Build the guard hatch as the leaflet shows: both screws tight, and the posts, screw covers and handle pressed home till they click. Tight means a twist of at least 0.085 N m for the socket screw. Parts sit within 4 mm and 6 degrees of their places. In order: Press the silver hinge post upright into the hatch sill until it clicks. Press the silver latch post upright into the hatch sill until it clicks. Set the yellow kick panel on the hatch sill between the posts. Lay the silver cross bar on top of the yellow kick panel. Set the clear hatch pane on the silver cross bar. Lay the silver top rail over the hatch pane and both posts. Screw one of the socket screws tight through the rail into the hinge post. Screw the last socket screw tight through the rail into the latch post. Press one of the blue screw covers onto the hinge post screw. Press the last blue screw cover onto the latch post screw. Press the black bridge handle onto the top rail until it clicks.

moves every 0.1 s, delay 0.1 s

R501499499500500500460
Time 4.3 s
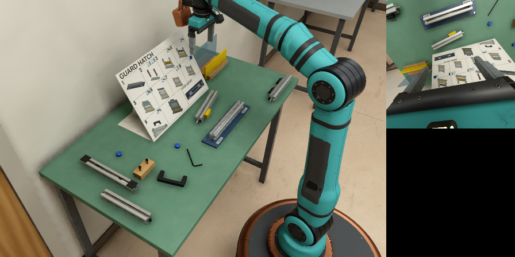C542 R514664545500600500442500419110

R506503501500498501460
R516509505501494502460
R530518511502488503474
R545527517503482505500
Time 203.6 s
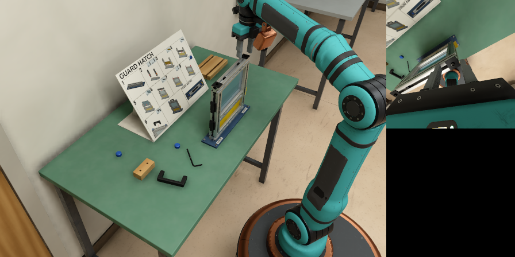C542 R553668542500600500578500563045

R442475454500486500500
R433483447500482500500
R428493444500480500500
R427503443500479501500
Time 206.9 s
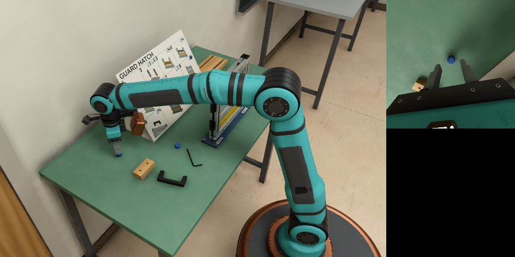C542 R434730479500600500475500597045

R502498501
hold
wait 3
R501510500
R501520501
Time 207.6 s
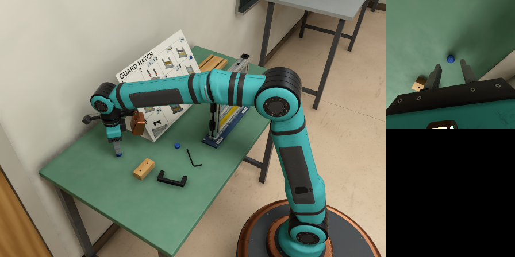C542 R434730479500600500475500597045

R501526501
R501524501
R501516500
hold
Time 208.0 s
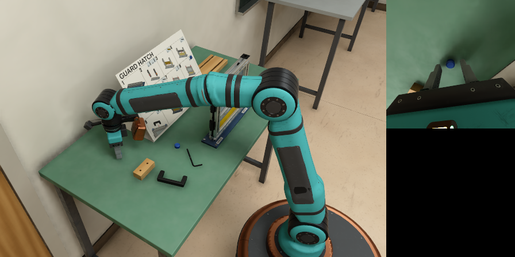C542 R434738479500600500475500597045

hold
R501500500500500500460
R501499501500500500460
R501499501500500500465
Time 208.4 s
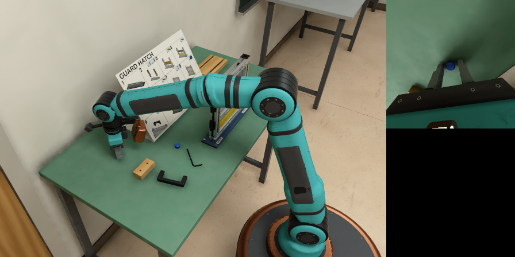C542 R434739479500600500475500597021

hold
hold
R501498500
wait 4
R501498500
hold
hold
R503485500
R508471501
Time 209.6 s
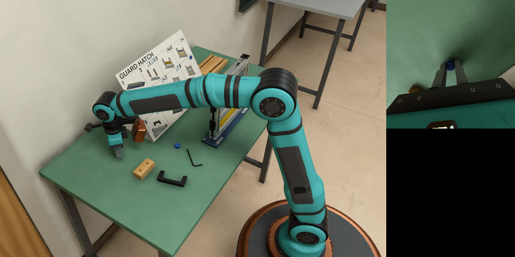C542 R434739479500600500475500597021

R523455504500502500500
R540446508500504500500
R556442511500506500500
R565440513500507500500
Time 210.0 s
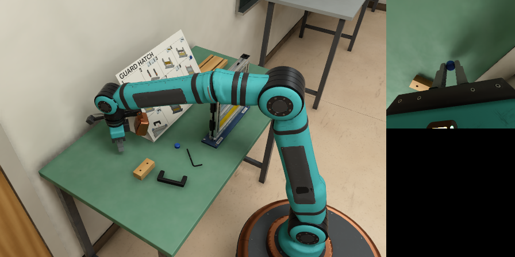C542 R441727480500600500477500597021

R570440514500509500500
R571440515500510500500
R571440517500511499500
R570438518500510499500
